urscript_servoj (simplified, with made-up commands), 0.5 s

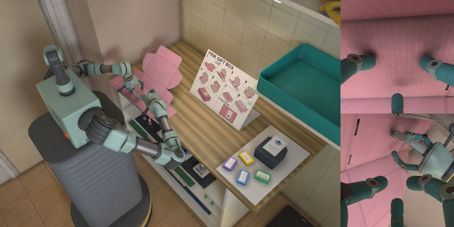R joints 43 34 -62 120 68 -50 2, 446 49 930, 28 84 -47, -3 50 87, 29, tips 0 -23 145, 19 11 145, -19 11 145. L joints 40 41 -52 116 86 -120 38, 467 215 823, 25 0 -97, -49 86 -13, 65, tips 0 41 146, 36 -19 146, -35 -20 147. Torso joints 385. Base. Camera -184 -1024 2191, 38 53 -76, 77 -63 -5
right: servoj([0.7473, 0.5937, -1.0846, 2.0940, 1.1948, -0.8810, 0.0386])
right: rq_move(203)
right: set_thumb([0.000, -0.023, 0.145])
right: set_index([0.019, 0.011, 0.145])
right: set_middle([-0.019, 0.011, 0.145])
left: servoj([0.7000, 0.7074, -0.9104, 2.0283, 1.5013, -2.0929, 0.6562])
left: rq_move(138)
left: set_thumb([0.000, 0.041, 0.146])
left: set_index([0.036, -0.019, 0.146])
left: set_middle([-0.035, -0.020, 0.147])
set_torso([0.385])
set_base([0.000, 0.000, 0.0000])

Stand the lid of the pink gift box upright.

right: servoj([0.7070, 0.5393, -0.9139, 1.5505, 1.9511, -0.6892, -1.2075])
right: rq_move(194)
right: set_thumb([0.000, -0.025, 0.147])
right: set_index([0.022, 0.012, 0.147])
right: set_middle([-0.022, 0.012, 0.147])
left: servoj([0.6836, 0.7012, -0.9085, 2.0128, 1.4752, -2.0747, 0.6354])
left: set_thumb([0.000, 0.040, 0.147])
left: set_index([0.035, -0.022, 0.147])
set_base([0.000, 0.000, 0.0003])
